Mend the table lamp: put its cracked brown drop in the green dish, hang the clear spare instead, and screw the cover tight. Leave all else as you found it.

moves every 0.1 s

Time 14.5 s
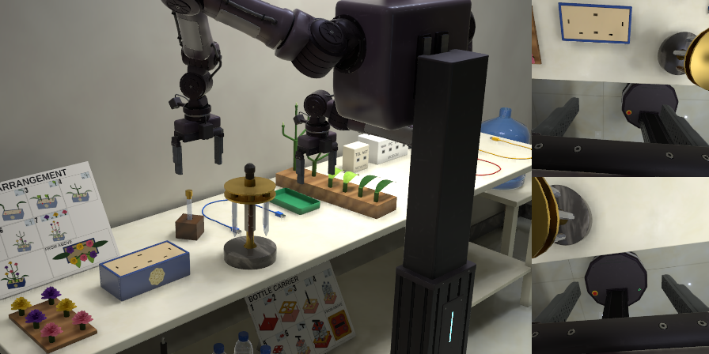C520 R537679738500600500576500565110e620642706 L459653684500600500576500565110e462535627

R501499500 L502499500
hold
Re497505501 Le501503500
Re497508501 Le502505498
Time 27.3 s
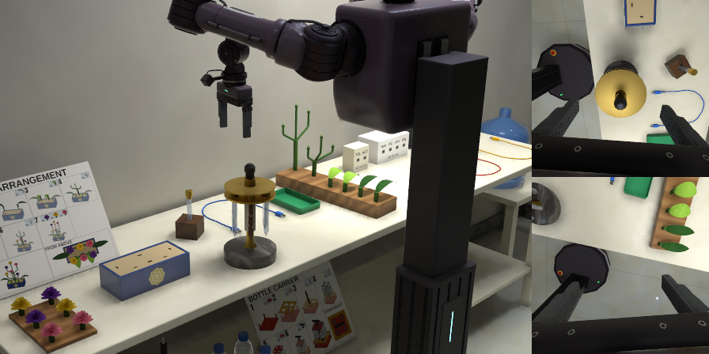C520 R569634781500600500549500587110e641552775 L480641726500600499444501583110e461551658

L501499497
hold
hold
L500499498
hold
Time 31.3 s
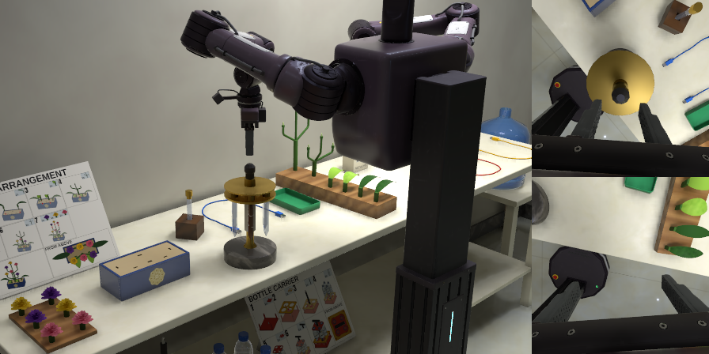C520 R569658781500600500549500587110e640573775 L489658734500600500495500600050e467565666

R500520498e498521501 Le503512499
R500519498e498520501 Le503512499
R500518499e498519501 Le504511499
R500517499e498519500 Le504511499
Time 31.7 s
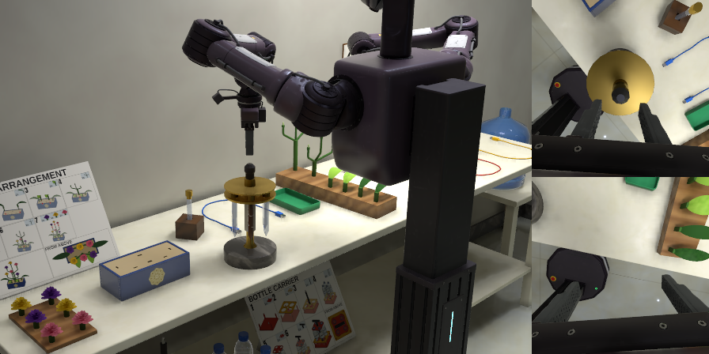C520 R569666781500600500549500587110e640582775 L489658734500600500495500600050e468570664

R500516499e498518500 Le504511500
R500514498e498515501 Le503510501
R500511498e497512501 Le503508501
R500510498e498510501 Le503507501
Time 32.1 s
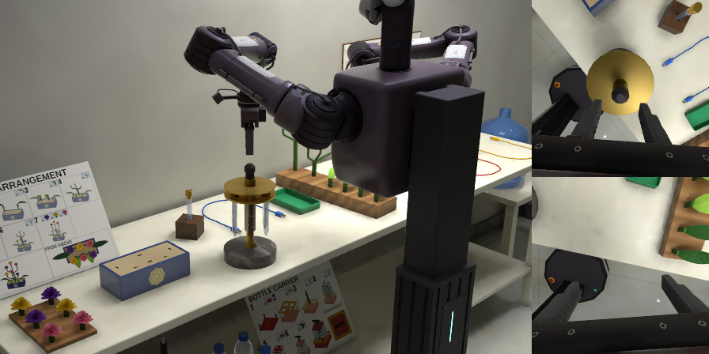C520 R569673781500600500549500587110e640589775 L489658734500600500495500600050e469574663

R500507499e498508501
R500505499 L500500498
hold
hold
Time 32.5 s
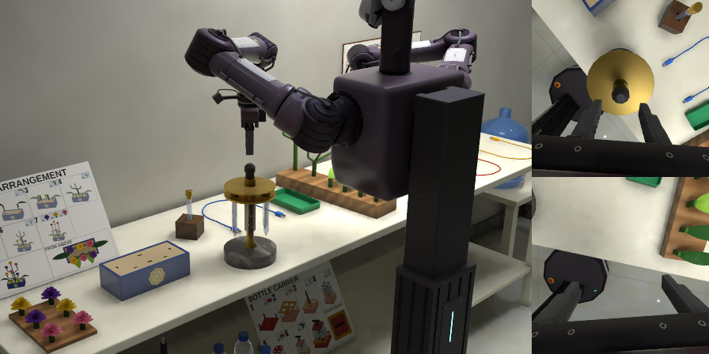C520 R569675781500600500549500587110e640591775 L489658734500600500495500600050e470575663

R500500498
hold
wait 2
L500506499500502500500e504500504
L501513499499505499500e506497505
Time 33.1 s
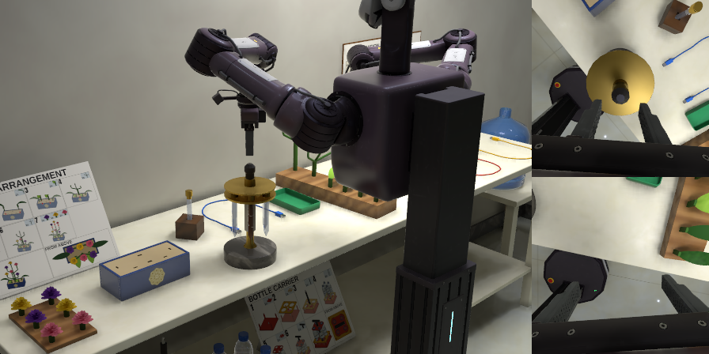C520 R569675781500600500549500587110e640592775 L489659734500600500496500600050e470575663

L501519499499508499500e506496506
L501522499500510500500e504498507
L500524498501511500500e502503507
L500522498501511500500e500507507
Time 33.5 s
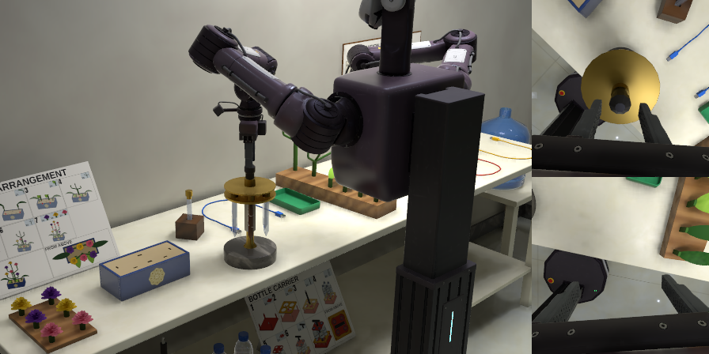C520 R569675781500600500549500587110e640592775 L490668734500600499510501599050e472574665

L500518499500509500500
L500514498500507500500
L500508498
hold
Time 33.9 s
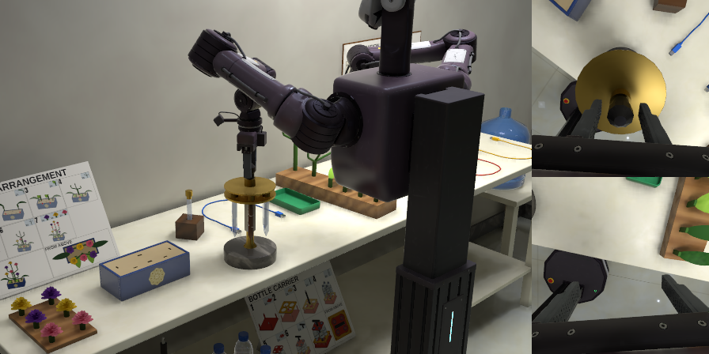C520 R569675781500600500549500587110e640592775 L490675734500600499520501598050e471577667

hold
L500499499500500500469
L500499499
hold
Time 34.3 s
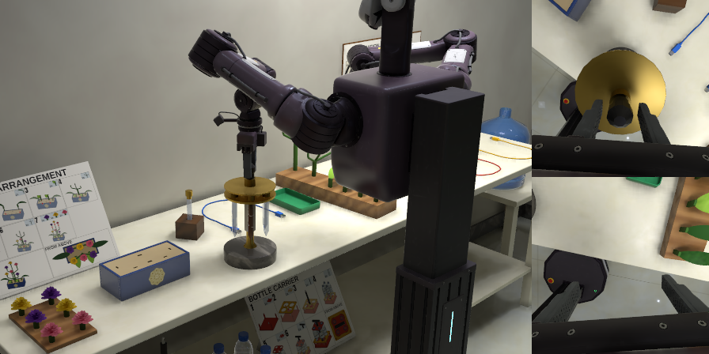C520 R569675781500600500549500587110e640592775 L490675734500600499521501598040e471577667

hold
hold
hold
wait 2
L500499499501488500500
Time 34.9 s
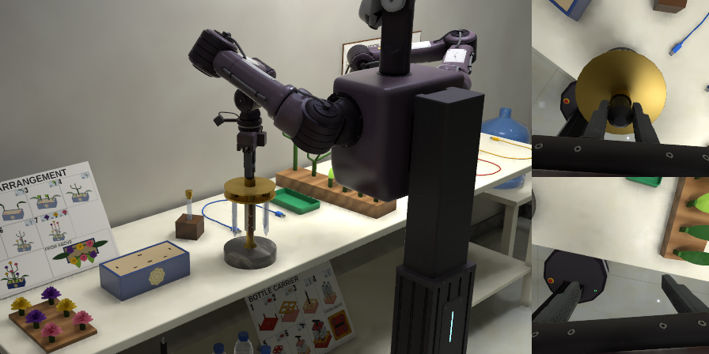C520 R569675781500600500549500587110e640592775 L490675734500600499518501598030e471577667

L500499499501475500500
L500499499501462500500
L500499499501451500500
L500499499501446500500
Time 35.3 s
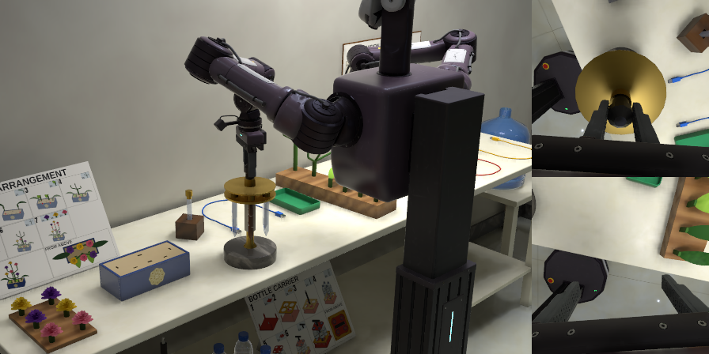C520 R569675781500600500549500587110e640592775 L490675734501600499457501590030e469581667

L500499499500445500500e497508501
L500499499500445501500e501500502
L500499499500446501500
L500499499500446501500e501499502
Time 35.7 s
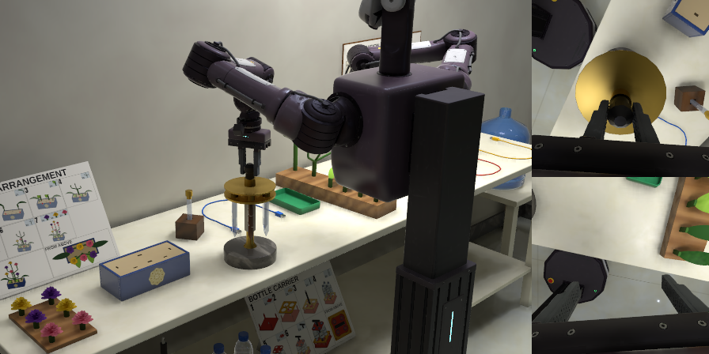C520 R569675781500600500549500587110e640592775 L490675734501600500408501539030e468583666

L500499499500445500500
L500499499500445500500e501499501
L500499499500445501500e503498503
L500499499500446501500e503497503
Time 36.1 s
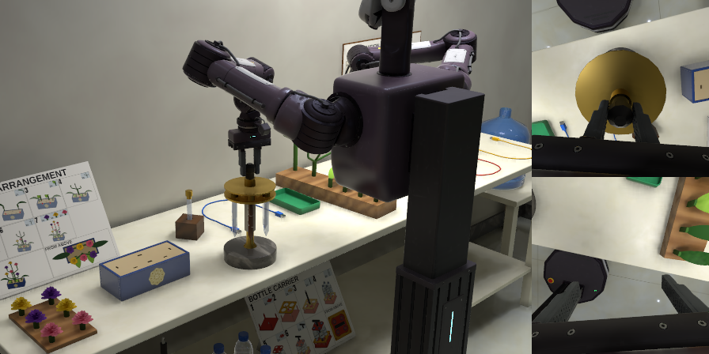C520 R569675781500600500549500587110e640592775 L490675734501600501414501449030e468582666

L500499499500446500500e502499503
L500499499500445500500e501501503
L500499499500445500500e502500503
L500499499499445500500
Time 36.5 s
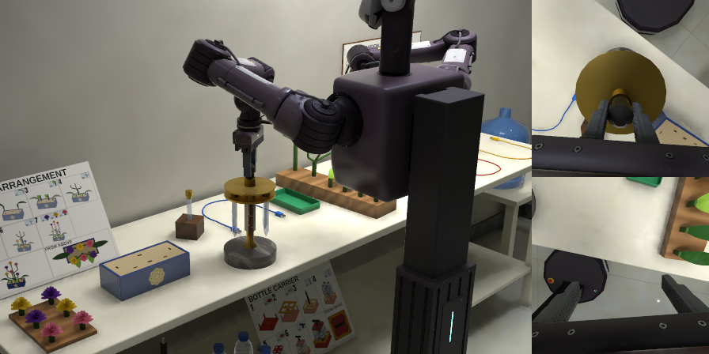C520 R569675781500600500549500587110e640592775 L490675734500600501479501402030e468582666

L500499499499445500500e502500503
L500499499500445500500e502499503
L500499499500445500500e503497503
L500499499500446500500
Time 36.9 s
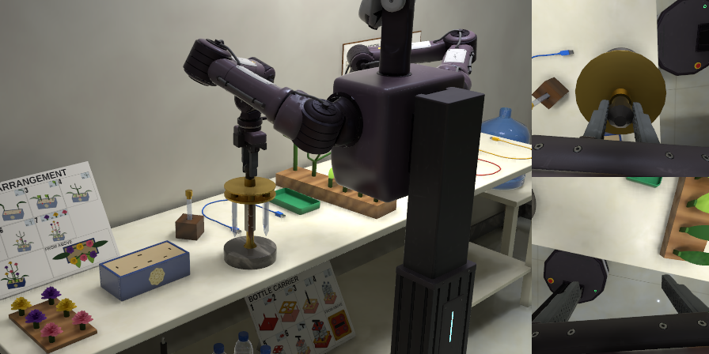C520 R569675781500600500549500587110e640592775 L489675734499600501559501419030e468582666

L500499499500446500500e502499503
L500499499500445500500e503498504
L500499499500445500500e501502503
L500499499500446499500e501501503
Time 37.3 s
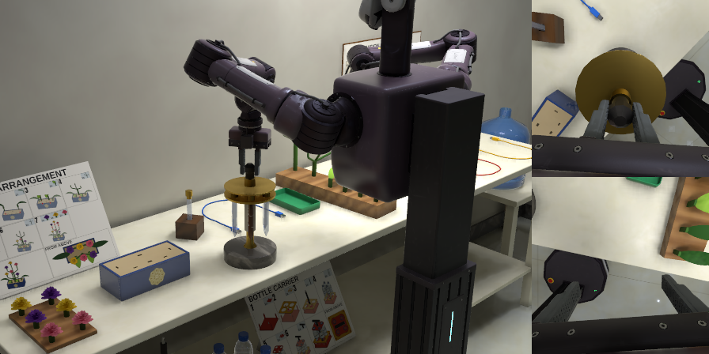C520 R569675781500600500549500587110e640592775 L489675734499600500599501488030e468582666

L500499499500445499500
L500499499500445499500e498507502
L500499499500447499500
L500499499500457499500e499505502
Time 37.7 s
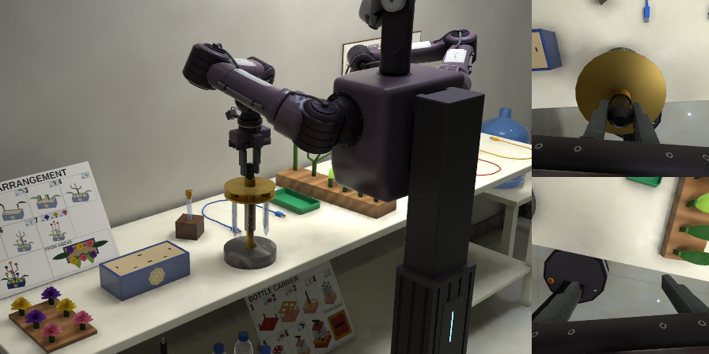C520 R569675781500600500549500587110e640592775 L490674734499600499578501563030e467584667

L500499499500469500500e497510502
L500499499500483500500
hold
hold
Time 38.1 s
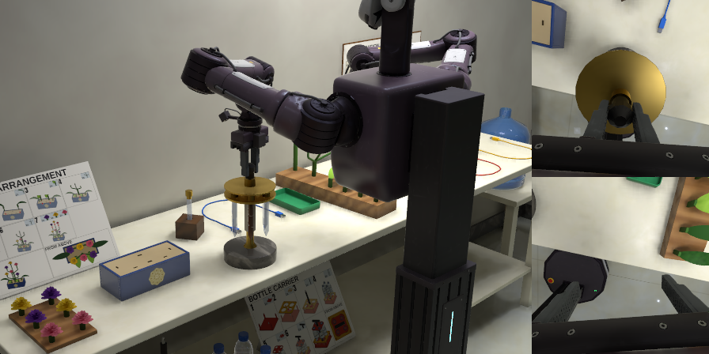C520 R569675781500600500549500587110e640592775 L490674734500600499562501578030e466587667

L500499499500512500510e503493501
L500499499500525500500e506487501
L500499499500539500500
L500499499500550500500e506489502
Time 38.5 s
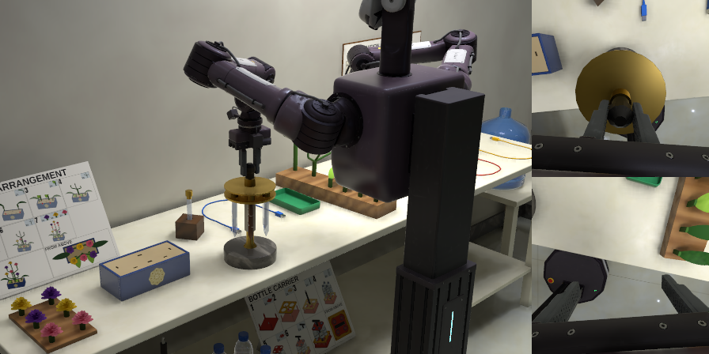C520 R569675781500600500549500587110e640592775 L490674734499600499585501552030e468583667

L500499499500554500500
L500500498500555500500
L500500498500555500500
L500499498500554500500
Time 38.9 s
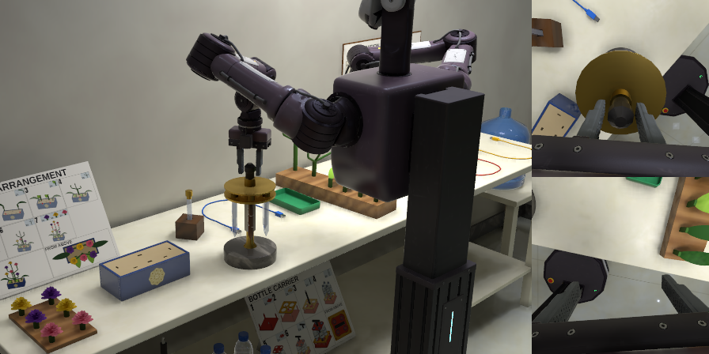C520 R569675781500600500549500587110e640592775 L489675734499600500596501472040e470579667

L500499498500554500500
L500499498500555500500e508488502
L501499499500555500500
L500499499500554500500
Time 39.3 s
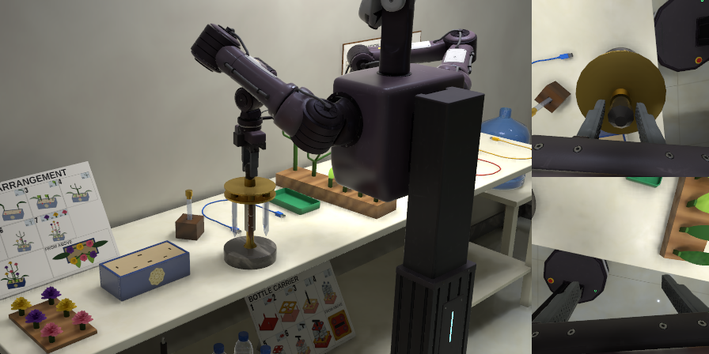C520 R569675781500600500549500587110e640592775 L490674734499600500545500411040e473574667

L500500498500554500500
L500500498500555500500e503496501
L500499499500555500500
L500499498500554499500e500501501
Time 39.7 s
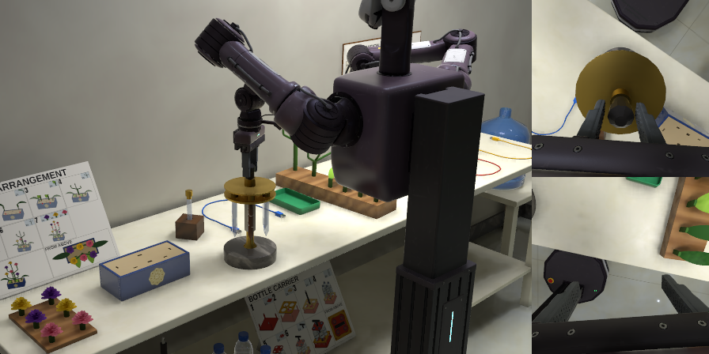C520 R569675781500600500549500587110e640592775 L490674734500600500455500411040e475571667

L500499498500554499500e499502500
L500500499501554500500e498504501
L500499499501555500500
L500499498500555500500e500501502
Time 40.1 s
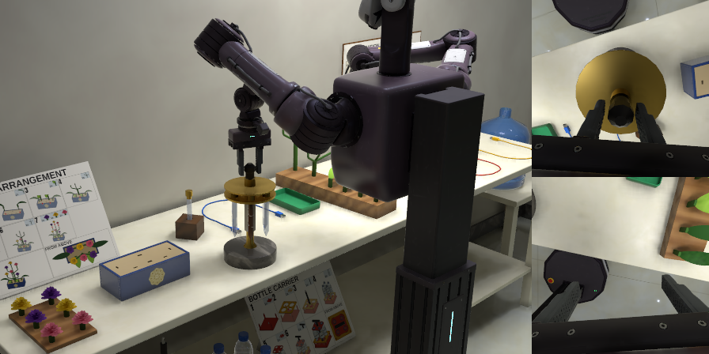C520 R569675781500600500549500587110e640592775 L490674734500600500404500473040e475571667

L500499498500555500500
L500500499500554500500e500503503
L500500499500555500500
L500500498500555500500e500501502
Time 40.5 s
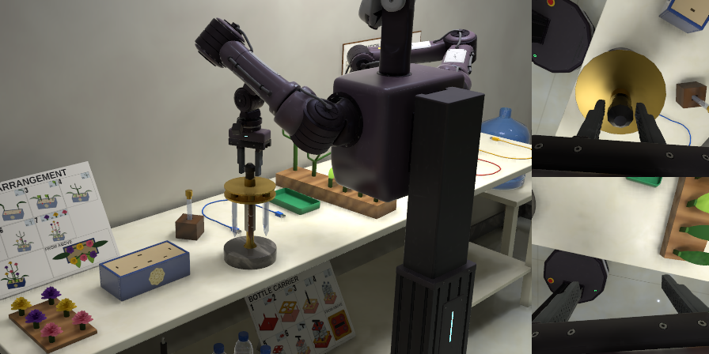C520 R569675781500600500549500587110e640592775 L490675734500600499415500553040e475571667

L500499498501554500500e498503501
L500499498500554499500e500502501
L500499498500555500500e500503502
L500499499500553500500
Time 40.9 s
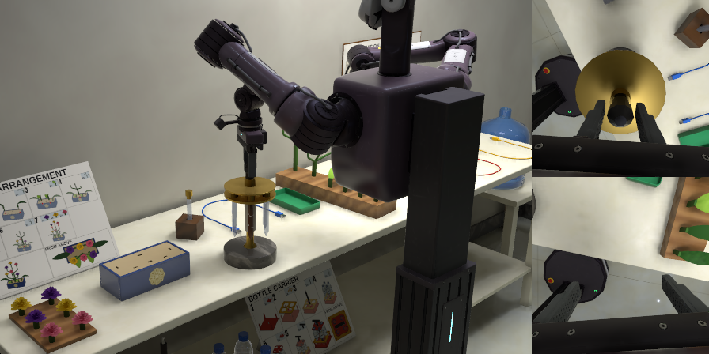C520 R569675781500600500549500587110e640592775 L490674734500600500472500596040e475571667

L500500499500543500500
L500499499500529500484
L500499498500505500500
L500499498500482500500
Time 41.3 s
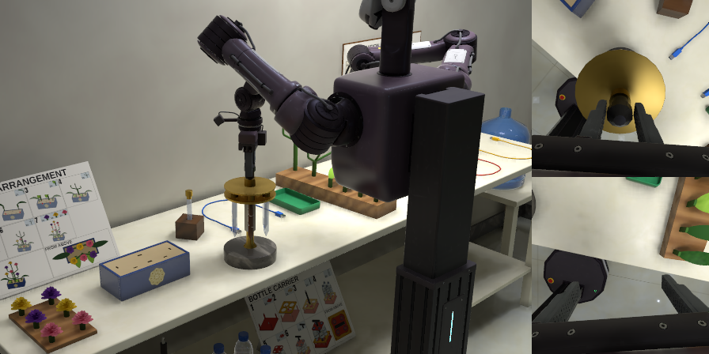C520 R569675781500600500549500587110e640592775 L490674734500600499508501600031e477569668

L500500498500462500500
L500500499500450500500
L500500499501446500500
L500500499501445500500
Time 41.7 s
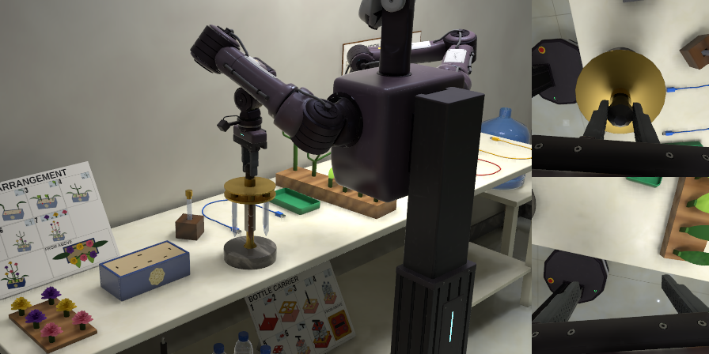C520 R569675781500600500549500587110e640592775 L490674734500600500439500579031e473574667

L500500499500445500490
L500500499500446500500
L500500498500446500500e494511500
L500500498500445500500
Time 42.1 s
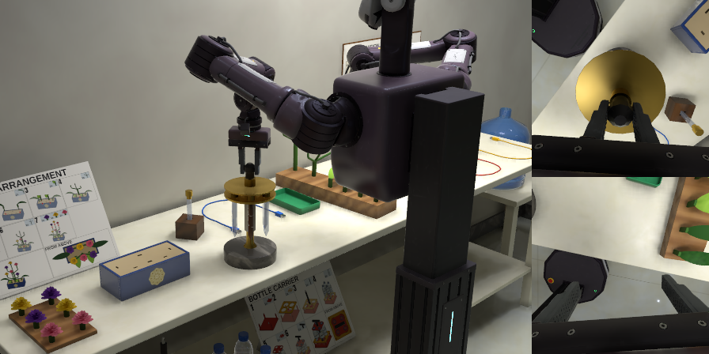C520 R569675781500600500549500587110e640592775 L490674734500600500400500509030e469580666

L500500498500445500500
L500500498500446500500e500503502
L500500498500445500500
L500500499500445500500e501500502
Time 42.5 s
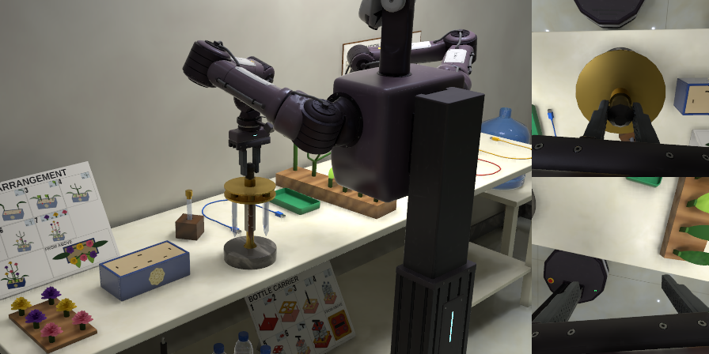C520 R569675781500600500549500587110e640592775 L489674734500600500427500432030e468583666

L500500499500446500500e502498503
L501500499500446500500e502498503
L501500499500445500500e502500503
L501500499500445500500e501502503
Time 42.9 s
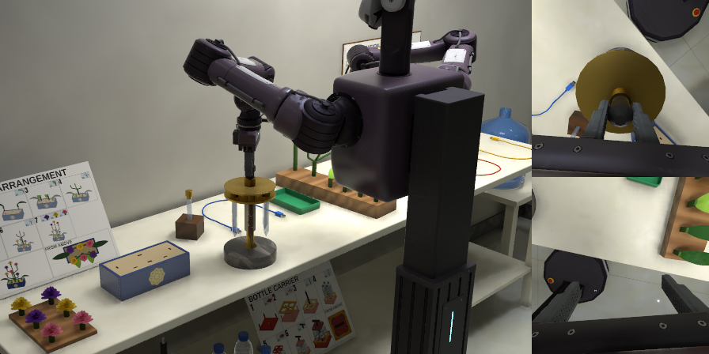C520 R569675781500600500549500587110e640592775 L489674734500600500500500400030e468581666

L501500499500446500500e501500502
L501500499500445500500
L501500499500445500500e502500503
L501500499500446500500e502499503
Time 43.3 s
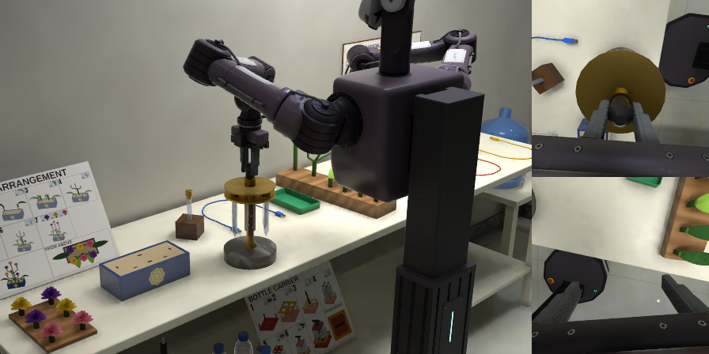C520 R569675781500600500549500587110e640592775 L489674734499600500574501433030e468582666

L501500499500446500500e503498504
L500500499500445500500e501501503
L500500499500445500500e501501503
L500500499500445500500e501501503
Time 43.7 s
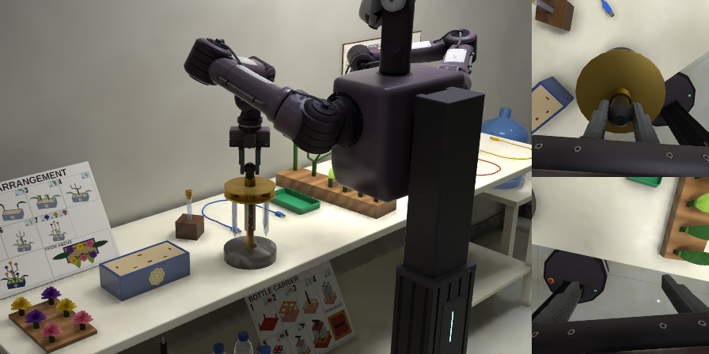C520 R569675781500600500549500587110e640592775 L490674734499600500600501509030e469581666

L500500499500445500500
L500500499500447500500e497510502
L500500499500457500500
L500500499500469500500e496513502
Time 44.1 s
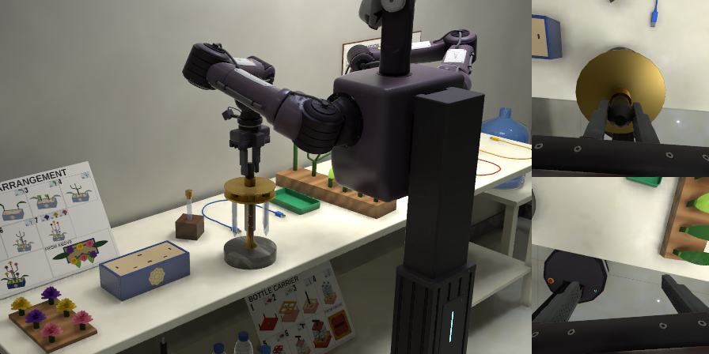C520 R569675781500600500549500587110e640592775 L490674734500600499570501572030e467584666

L500500499500483500500
hold
hold
L500500499500512500510e504493502
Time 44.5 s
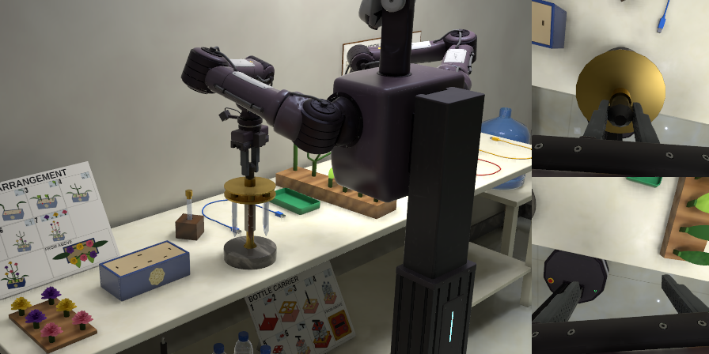C520 R569675781500600500549500587110e640592775 L490674734500600499564501577030e466586666

L500500499500525500500e506488502
L500500499500539500500
L500500499500549500500e506489502
L500499499500554500500
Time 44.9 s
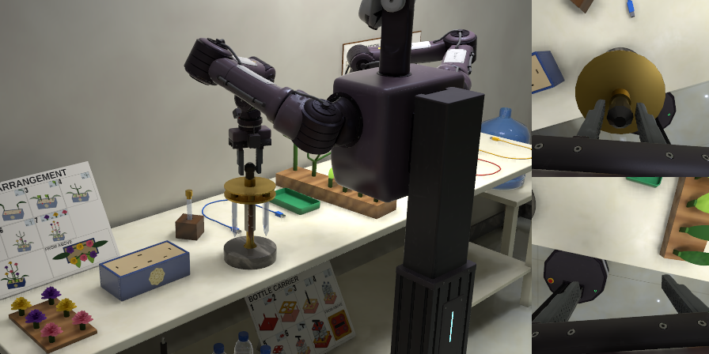C520 R569675781500600500549500587110e640592775 L490674734500600500597501524040e469581666

L500499498500555500500
L500499498500554500500
L500499498500554500500
L500499499500555500500
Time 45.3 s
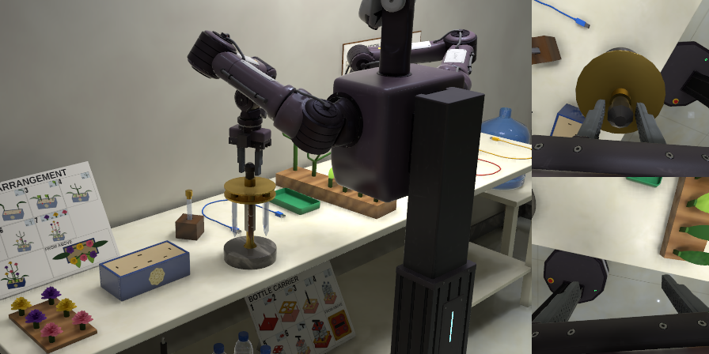C520 R569675781500600500549500587110e640592775 L490674734499600500583500445040e471577667

L500500499500555500500e507489502
L500499499501555500500
L500499498500554500500e509488502
L500499498500554500500
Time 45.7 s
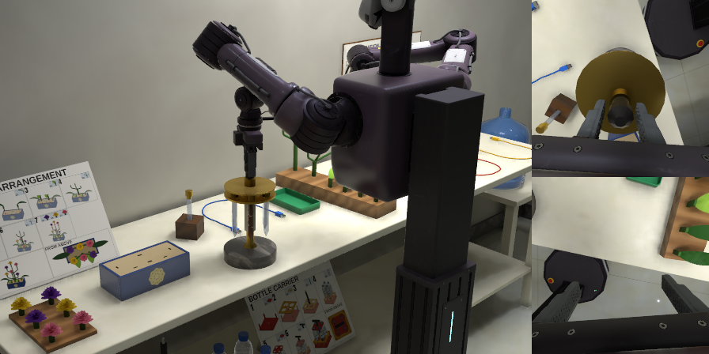C520 R569675781500600500549500587110e640592775 L490674734499600500515500401040e474572667

L500499499500555500500e502498501
L500500498500555500500
L499500498500554500500e500501501
L500499498500554500500e499501501
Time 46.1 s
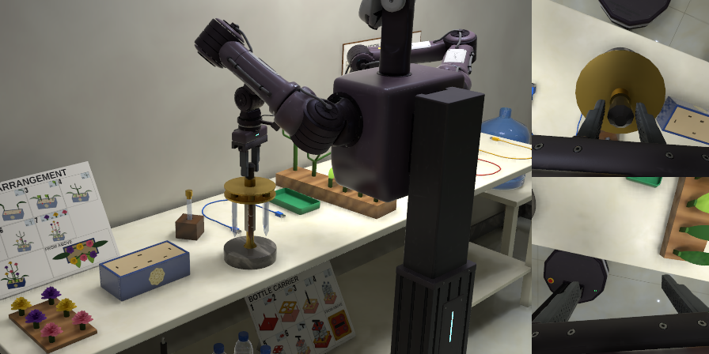C520 R569675781500600500549500587110e640592775 L490674734500600500437500422040e475571667

L500499499501555500500e498504501
L500500499500555500500
L500500498500554500500e501501502
L500499498500554500500e499502501
